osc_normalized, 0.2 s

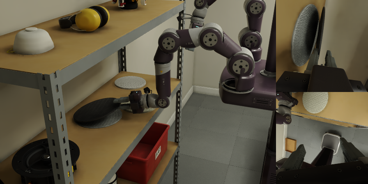R 334 -62 272, 14 32 -94, 39 -89 -24, 94. L 581 281 74, 97 17 -19, 19 4 98, 22. Camera -48 1460 741, 37 -83 -42, -92 -40 -2

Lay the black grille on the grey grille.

[-0.003, 0.000, 0.001, 0.000, 0.000, 0.000, -1.00, 0.006, 0.002, -0.004, -0.013, 0.106, -0.001, -0.07]
